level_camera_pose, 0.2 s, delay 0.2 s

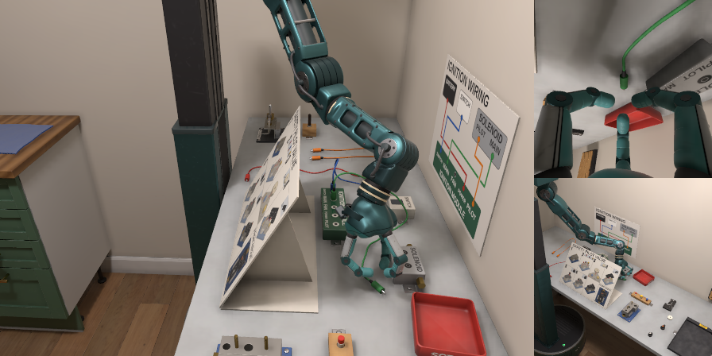R 209 594 640, 20 92 -34, 98 -20 5, 27, tips 0 -22 136, 19 11 136, -19 11 136. Base. Camera 1490, -1 50 87, 100 3 0
R552649410520592466598480505027t500500500i500500500m500500500 B500500500

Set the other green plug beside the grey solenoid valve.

R553658410523589461597477506027t500499500m500501500
